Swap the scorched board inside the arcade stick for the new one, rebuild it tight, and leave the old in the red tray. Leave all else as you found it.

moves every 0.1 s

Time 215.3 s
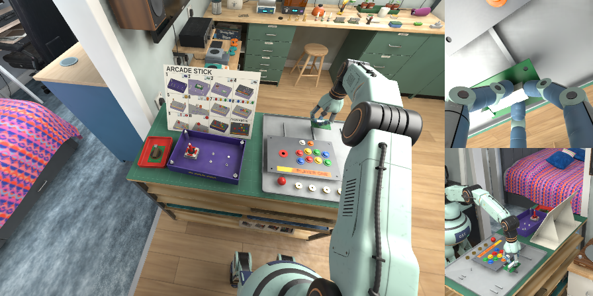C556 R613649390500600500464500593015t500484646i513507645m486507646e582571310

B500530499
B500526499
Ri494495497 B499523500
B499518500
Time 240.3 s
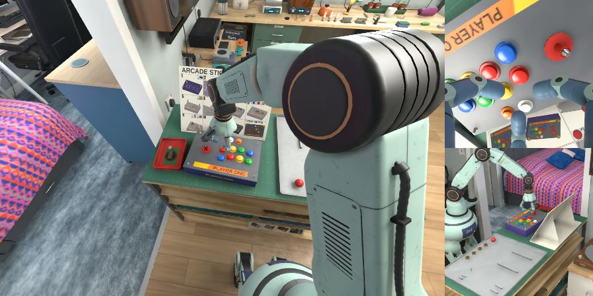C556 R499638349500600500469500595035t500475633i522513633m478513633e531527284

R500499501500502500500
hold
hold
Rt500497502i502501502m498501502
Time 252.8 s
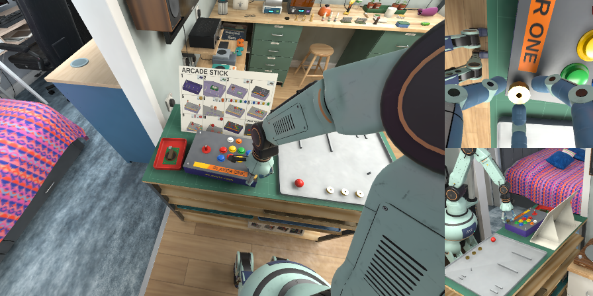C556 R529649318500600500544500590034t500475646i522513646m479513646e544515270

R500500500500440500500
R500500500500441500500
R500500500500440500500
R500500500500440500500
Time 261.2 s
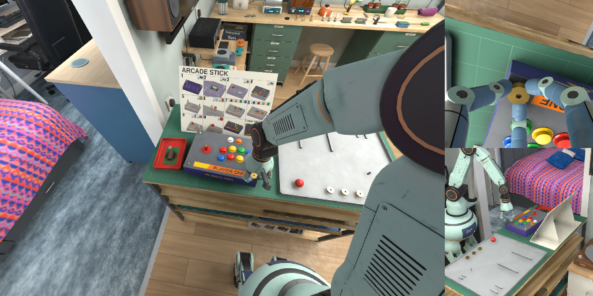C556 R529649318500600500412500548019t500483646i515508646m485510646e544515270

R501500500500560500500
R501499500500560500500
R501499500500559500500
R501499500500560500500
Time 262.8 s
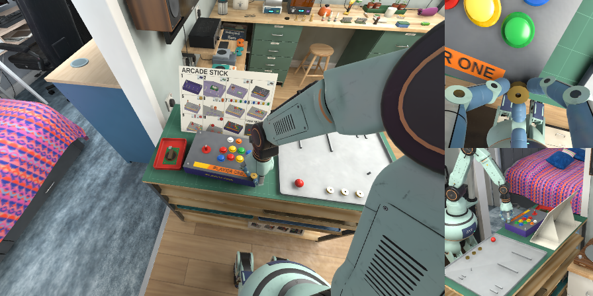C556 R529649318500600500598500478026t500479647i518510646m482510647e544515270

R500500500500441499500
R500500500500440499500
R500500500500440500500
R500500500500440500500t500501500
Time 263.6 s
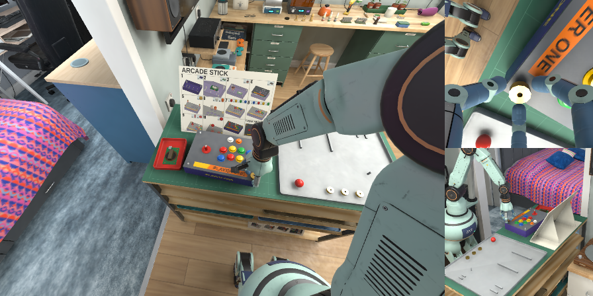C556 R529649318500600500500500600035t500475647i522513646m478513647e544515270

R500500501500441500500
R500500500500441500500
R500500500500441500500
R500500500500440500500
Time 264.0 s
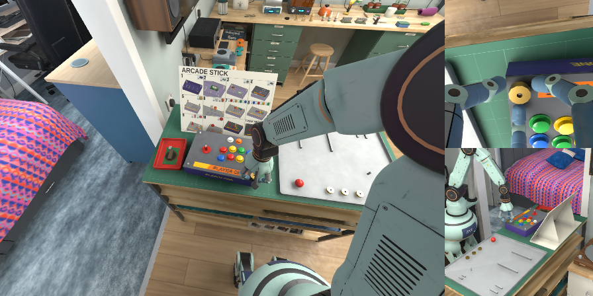C556 R529649318500600500422500563035t500475647i522513646m478513647e544515270

R500500500500440500500
R500500500500440500500
R500500500500441500500
R500500500500441500500
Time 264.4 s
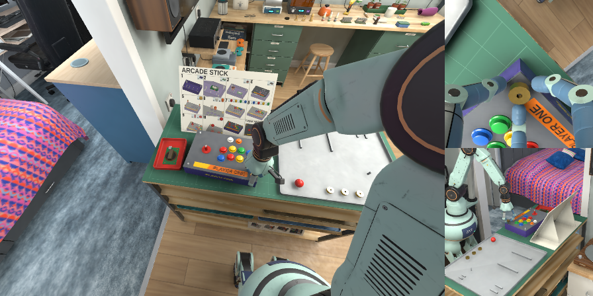C556 R529649318500600500402500478035t500475647i522513646m478513647e544516271

R500500500500440500500
R500500500500440500500
R500500500501440500500t500505500i496498500m505497500
R500500500501440500500
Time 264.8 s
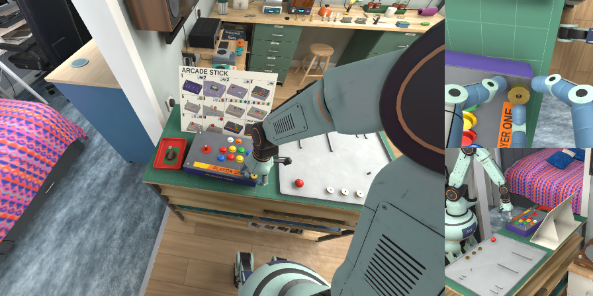C556 R529649318500600500456500410033t500476647i521513646m479513647e544515270

R500500500500445500500t500505500i496498500
R500500500500465500500t500505500i496497500m504497500
R500500500500487500500i496497500m501499500
Rt500504498i496497498m506497497
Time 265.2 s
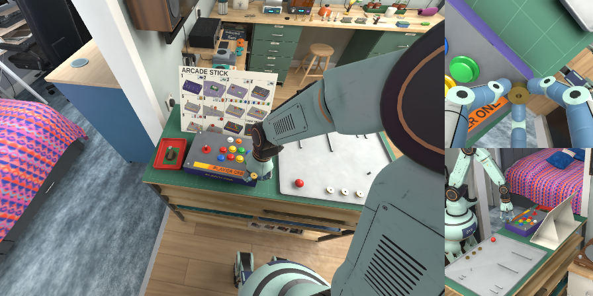C556 R529649318500600500508500400023t500481647i517510647m482510647e544515270

Rt500507496i493496495m511494494
R500500500500504500500t500508496i491495495m513493494
R500499500500525500500t500508496m512494494
R500499500500548500500
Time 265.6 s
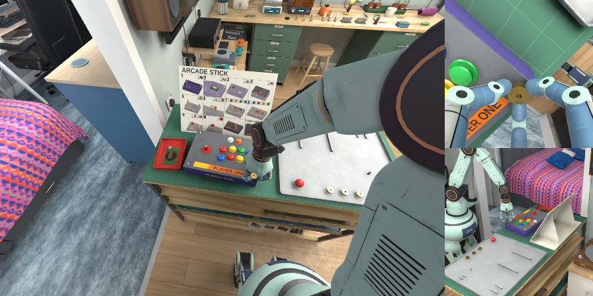C556 R529649318500600500492500400020t500482646i516508645m484510646e544516270

R501499500500558500500t500508496i491496495m511492494
R501499500500559500500t500510495i489495494m512491493
R501499499500559500500t500511495i487494493m514490492
R500499499500560500500i486493493m515490491
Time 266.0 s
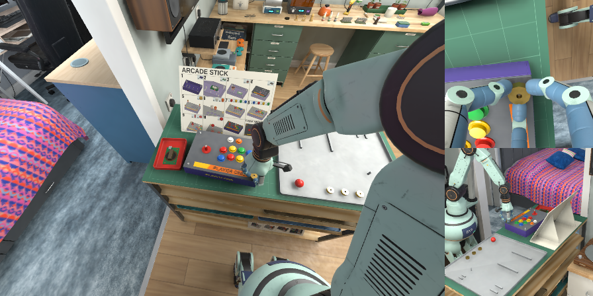C556 R529649318500600500418500442020t500483646i516509645m484510646e544515270

R500499500500560500500i487493493
R501499500500560500500
R501499500500559500500
R500499500500560500500
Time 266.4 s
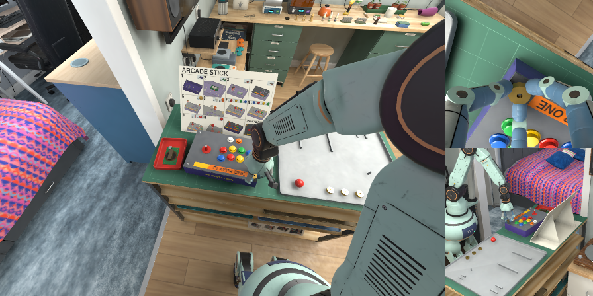C556 R529649318500600500404500528020t500483646i516509645m485510646e544516270

R500499500500560500500
R500499500500559501500
R500499500500559501500i486494493m514489492
R501499500500561500500
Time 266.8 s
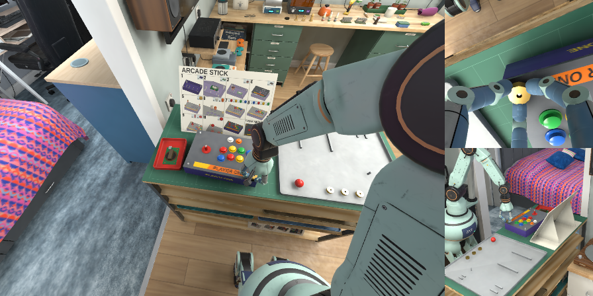C556 R529649318500600500461500592020t500483646i516508645m485510646e544516271

R500499500500560500500
R500499500500559500500
R501499500500560500500
R500499500500561500500
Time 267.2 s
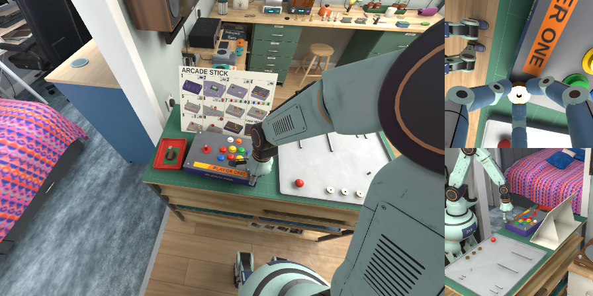C556 R529649318501600500548500588020t500483646i516508645m485509646e544516271

R500499500500560500500
R501499500500560500500
R501499500501560500500i485495493
R500499500501560500500t500509496i489497495m510492494
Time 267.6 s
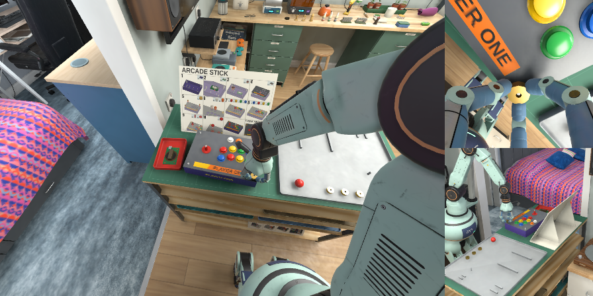C556 R529649318501600500598499517020t500482646i516508645m485509646e544516271

R500499500500560500500t500503499i496499499m504497499
R501499500500551500500t500499500i501500500m499501500
R501499500500511500500t500497500i503501500m498502500
R500500500500466500500t500496500i505503500m496503500
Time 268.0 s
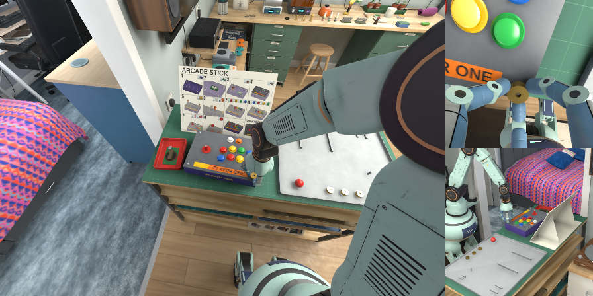C556 R529649318500600500591500460024t500480647i517509646m483510647e544516271

R500500500500444500500i504502500m497502500
R500500500500440500500t500497500i502501500
R500500500500440500500t500498500i501501501m498501500
R500500500500440500500t500498500i501501501
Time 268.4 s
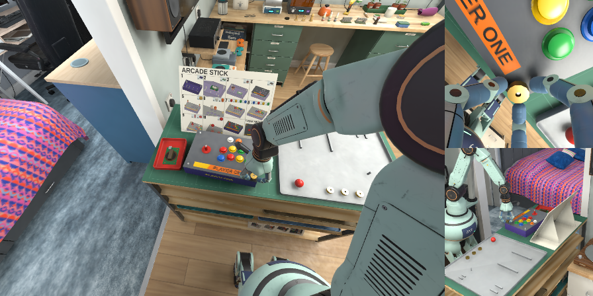C556 R529649318500600500590500543031t500476647i520511646m480512647e544516270

R500500500500441500500i501502501
R500500500500441500500
R500500500500440500500i501501500m499500500
R500500500500441500500
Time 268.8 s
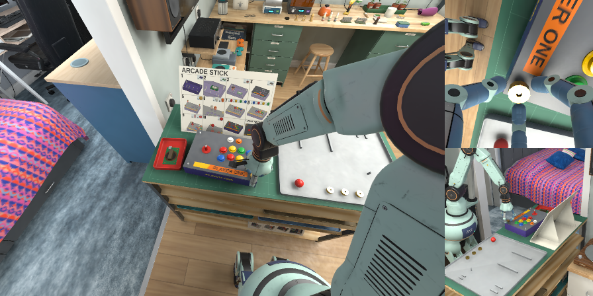C556 R529649318500600500523500597034t500475647i521513647m479513647e544515270

R500500500500440500500
R500500500500440500500
R500500500500441500500
R500500500500441499500
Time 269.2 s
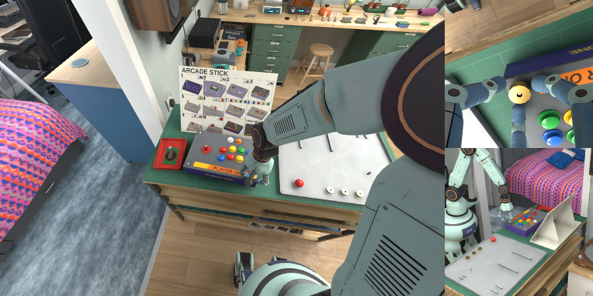C556 R529649318500600500438500579035t500475647i522513647m478513647e544515270

R500500500500440499500
R500500500500440500500
R500500500500440500500
R500500500500440500500
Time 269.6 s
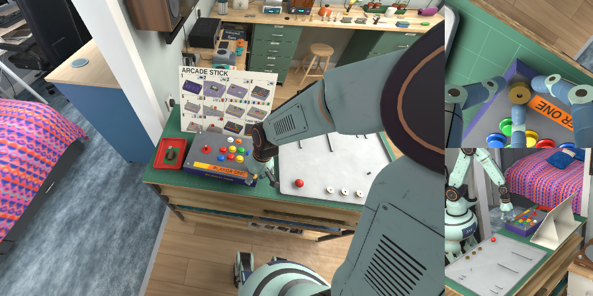C556 R529649318500600500400500501035t500475647i522513647m478513647e544516270

R500500500500440500500
R500500500500440500500
R500500500500440500500
R500500500500440500500t500505500i496498500m505497500
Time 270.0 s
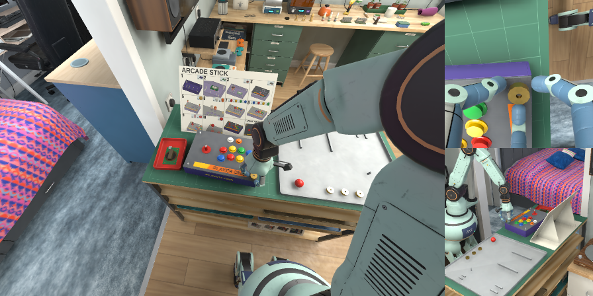C556 R529649318500600500437500422035t500475647i522513647m478513647e544516271

R500500500500440500500
R500500500501444500500t500505500i496498500
R500500500501466500500t500505500i496497500m504498500
R500500500500487500500t500501499i499499499m502499499
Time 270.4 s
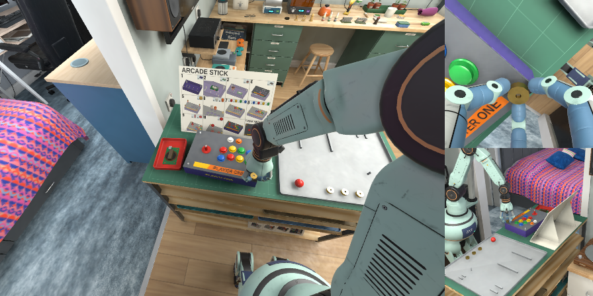C556 R529649318500600500506500400024t500480647i518510647m482510647e544516270

Rt500505497i494496497m508496496
Rt500509495i490494494m513493493
R500499500500505500500t500508497i492496496m510495495
R500499499500525500500i492496496m510495495
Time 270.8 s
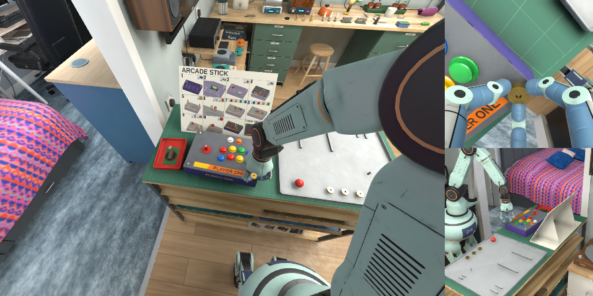C556 R529649318500600500506500400020t500481646i515508645m484509646e544516271

R500499499500547500500t500508497m511494495
R500499500500558500500i490496495m511493494
R500499500500560500500t500510496i488496495m512491494
R500499500500560500500t500511495i487495494m513490492
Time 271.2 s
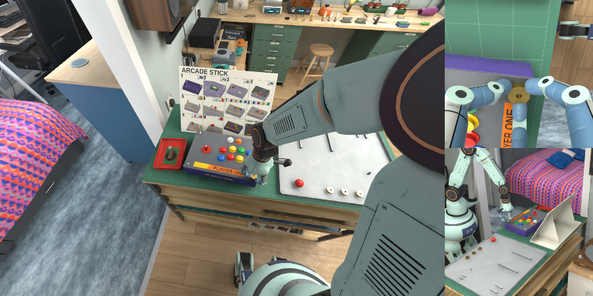C556 R529649318500600500433500425020t500482646i516508645m485510646e544516271

R500499500500560500500i486495493m514489492
R500499500500560500500
R500499500500559500500i485495493
R500499500500559500500
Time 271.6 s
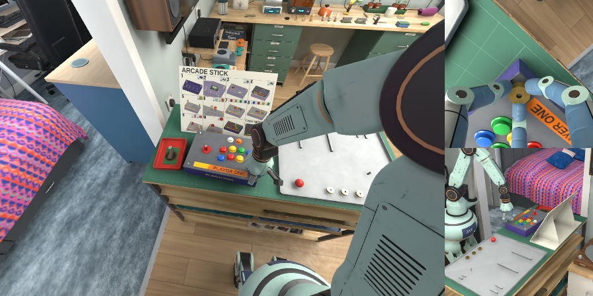C556 R529649318500600500400500506019t500482646i516508645m485510646e544516270

R501499500500560500500
R501499500500560500500
R501499500500560501500
R501499500500560501500
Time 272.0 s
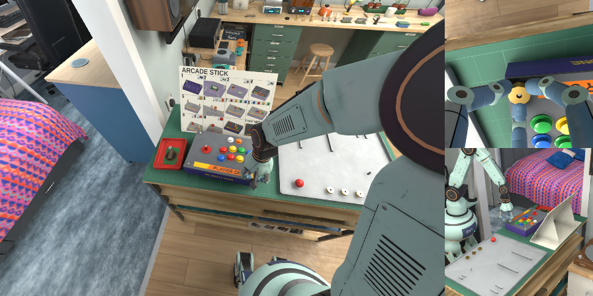C556 R529649318500600500442500581019t500483646i516508645m485510646e544515270

R501499500500560500500
R501499500500560500500i484495492m513488491
R501499500500560500500
R501499500500560500500
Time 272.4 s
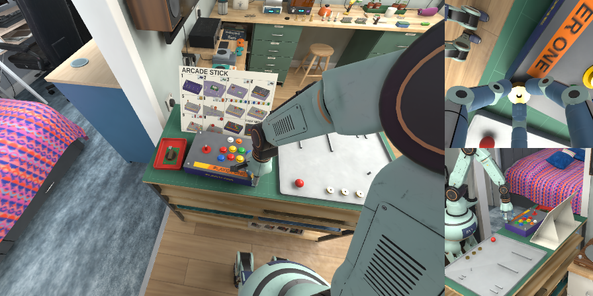C556 R529649318500600500528500596019t500482646i516508645m485509646e544516271

R501499500500559500500
R501499500500561500500
R501499500500560500500
R501499499500559500500
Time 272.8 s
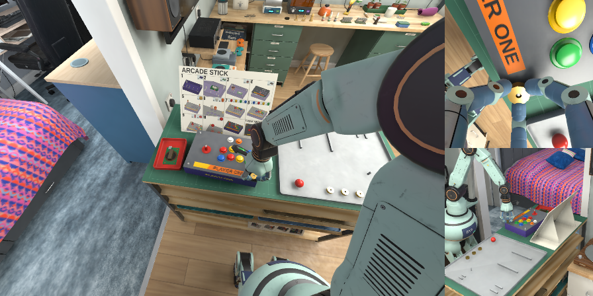C556 R528649318501600500592499539019t500482646i515508645m485509646e544516271

R501499499500561500500t500508496i489497495m510492494
R501499499500560500500t500503499i496499499m503497499
R501499499500551500500t500499500i501501500m499501500
R501499499500510500500t500497500i503502500m497502500
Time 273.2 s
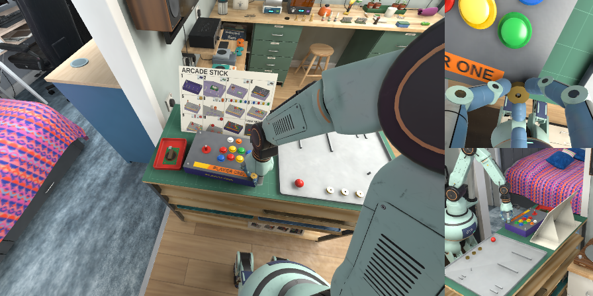C556 R529649318500600500590500456021t500481646i517507646m484510646e544516271

R500500499500466500500t500496500i504503500m496502500
R500500500500444500500
R500500500500441500500i502501500m497501500
R500500500500440500500t500498500i501502500m498501500
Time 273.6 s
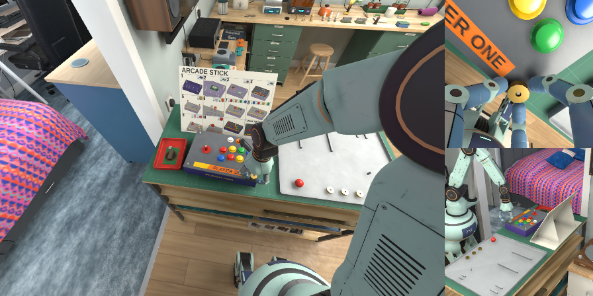C556 R529649318500600500598500522030t500477646i520510646m480511646e544516271

R500500500500440500500i501502501m498501500
R500500500500440500500
R500500500500441500500t500505500i497499501m504498500
R500500500500441500500t500505500m504498500
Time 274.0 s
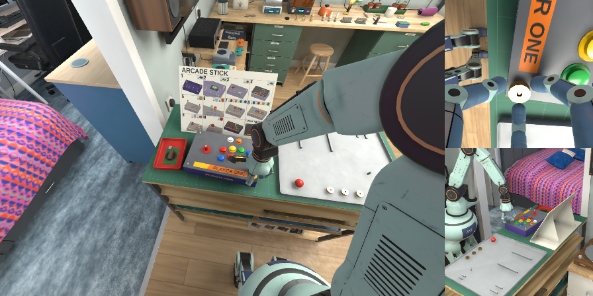C556 R529649318501600500544500590032t500476646i521512647m479512646e544516270

R500500500500444500500t500505500i495498500m504498500
R500500500500465500500t500504500i496498500m504498500
R500500500500488500500t500503499i496497498m504498498
Rt500506497i491494495m509495496
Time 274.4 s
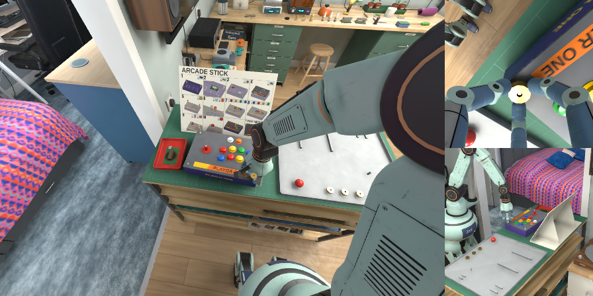C556 R529649318500600500492500600022t500482647i517510647m483510647e544515270

Rt500508496i489493493m511494494
R500500500500503500500t500509495i487492492m513493493
R500500500500519500500t500515492i480487487m520489488
R500500500500536500500t500517491i477486486m522487486
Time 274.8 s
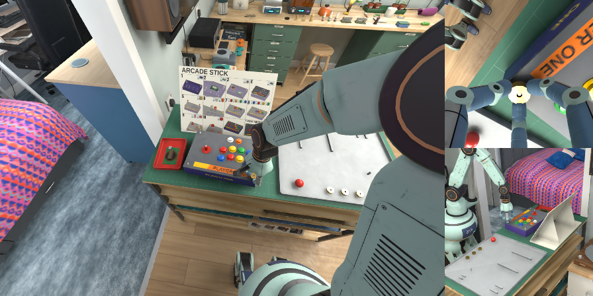C556 R529649318500600500504500600019t500483645i516509646m485509645e544516271

R500500500500540500500t500517491i477487485
R500500500500535500500i476488485
R500500500500529500500m520487487
R500500500500524500500i475489485m519486487
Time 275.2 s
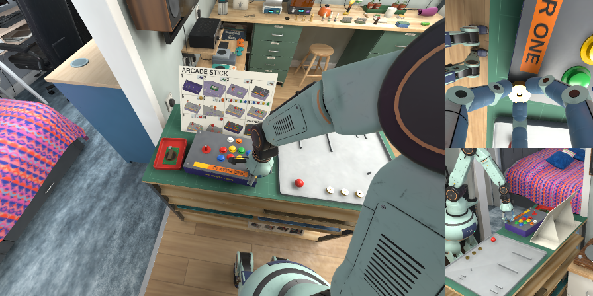C556 R529649318501600500553500585019t500483645i517507646m487509645e544516271

R500500501500522500500t500520489i472488482m522484484
R499500501500522500500t500523487i468487479m524483481
R499500501500521500500t500525485i466486476m527481478
R500500501500520500500i465486475m526481478
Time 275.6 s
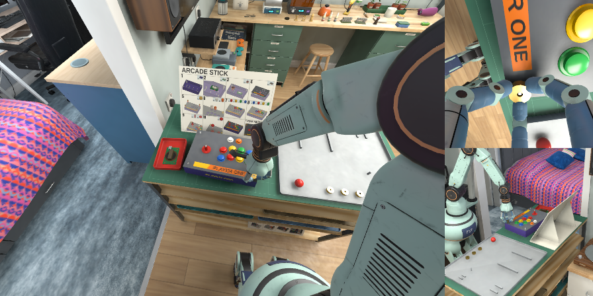C556 R529649318501600500577500563018t500483645i517507646m487509645e544516271

R500500501501516500500
R500500502501511500500i465487476
R500500502500508500500
R500500500500500500500
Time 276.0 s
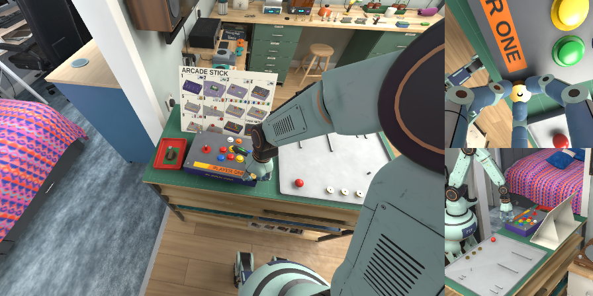C556 R529649318500600500588500548018t500483645i518506646m488508644e544516271

Ri464488475m525481479
hold
R500500501
hold
Rt501522487i468486478m523484482
Rt500510495i484494492m511492493
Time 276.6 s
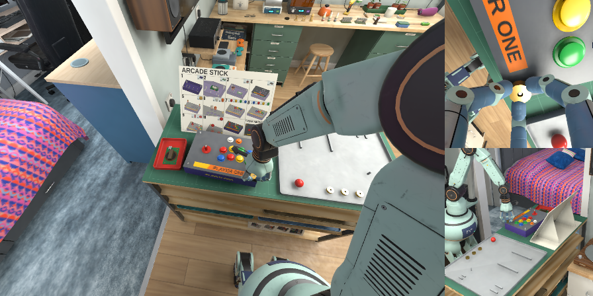C556 R529649318500600500586499551018t500484645i518507646m487507644e544516271

Rt500499500i500500501m500501500
Rt500497500i502501500m498501500
Rt500496500i503503500m496502500
hold
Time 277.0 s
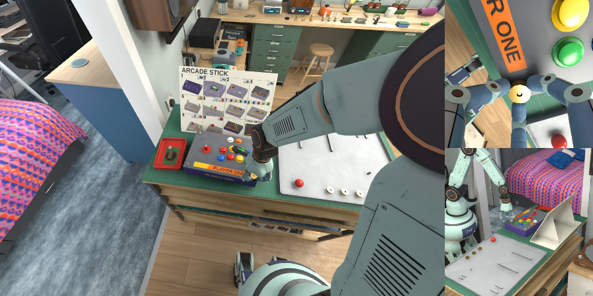C556 R529649318500600500586499550025t500479645i521509646m484509645e544516271

hold
Rt500499500m498501500
Rt500498501i500502500m497502501
R501495499500496500500t500497501m496502501
R503488499500491500500t500497501i500502500m497502501
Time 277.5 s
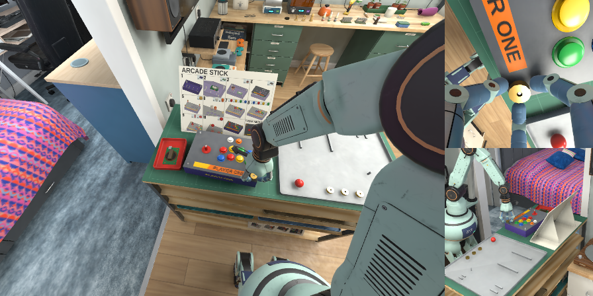C556 R529649318501600500585499552030t500477646i522511646m481511645e544515270

R514486499500485500500m498501501
R528489497500480500500m498501501
R540495496500477500500
R548501496500476500500
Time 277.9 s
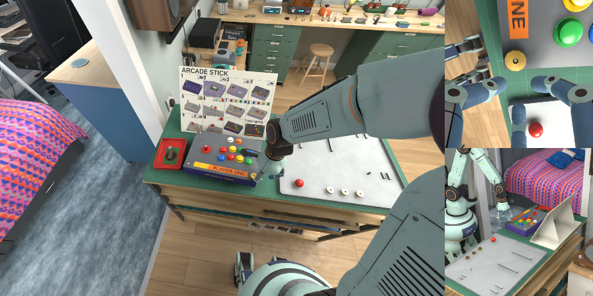C556 R540644317500600501568500574034t500475646i522512646m478512646e549512265

R552505495499476499500
R553507495500476499500i500501500
R553508495500476499500
R552508494500476499500
